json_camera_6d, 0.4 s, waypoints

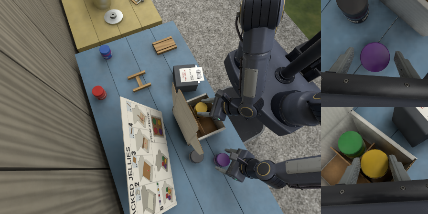R 192 2 819, -59 3 81, 37 -88 30, 55. L 269 226 763, -34 8 94, 55 -79 27, 78. Base. Camera 861, -1 -33 -94
{"right": {"position": [0.192, 0.002, 0.819], "rotation": [-0.715, -0.479, -0.509, 0.373, -0.877, 0.303], "gripper": 0.055}, "left": {"position": [0.269, 0.226, 0.763], "rotation": [-0.761, -0.608, -0.226, 0.552, -0.790, 0.265], "gripper": 0.078}, "base": [0.000, 0.000, 0.000]}

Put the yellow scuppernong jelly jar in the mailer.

{"right": {"position": [0.192, 0.006, 0.828], "rotation": [-0.715, -0.479, -0.509, 0.372, -0.877, 0.304], "gripper": 0.045}, "left": {"position": [0.268, 0.226, 0.763], "rotation": [-0.761, -0.608, -0.226, 0.552, -0.790, 0.267], "gripper": 0.078}, "base": [0.000, 0.000, 0.000]}
